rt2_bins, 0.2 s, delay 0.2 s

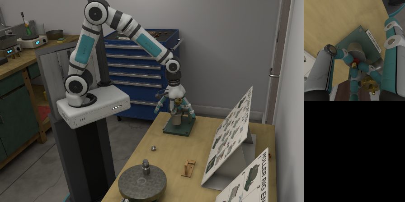R 336 380 117, 3 2 -100, -57 82 0, 18, tips 0 -18 132, 98 -32 141, 10 13 132, -10 13 133, -97 -32 141. Base. Camera 1330 -375 831, -75 47 -46, 56 83 -7

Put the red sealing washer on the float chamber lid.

0 128 128 128 128 128 128 250 128 128 128 128 128 128 128 128 128 128 128 128 128 128 128 128 128 128
